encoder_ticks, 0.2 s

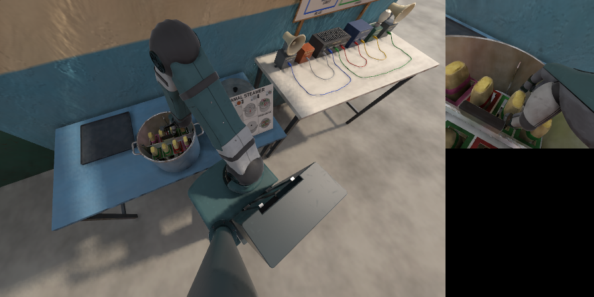R joints -9 36 132 -26 32, 518 105 162, 5 33 -94, 96 -28 -5, 26, tips 16 18 124, 15 73 125, 6 45 65. Torso joints 721. Base. Head -36 66. Camera -12 138 890, 33 -24 -91, -59 -81 0
1944,2455,3551,1748,2414,26,16,18,124,15,73,125,6,45,65,721,0,0,2048,1638,2797

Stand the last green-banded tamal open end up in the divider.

1945,2458,3548,1748,2417,26,16,17,124,15,74,125,7,45,65,721,0,0,2048,1639,2797
